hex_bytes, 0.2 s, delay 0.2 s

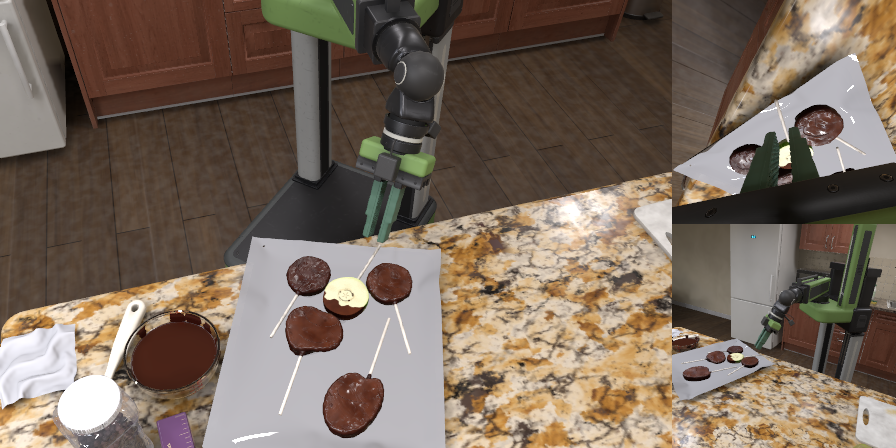R 68 798 741, -22 89 -41, 87 0 -49, 14. Camera 867, 0 73 69, 100 0 0

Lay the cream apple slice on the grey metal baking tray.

7867F871F800800800DE4
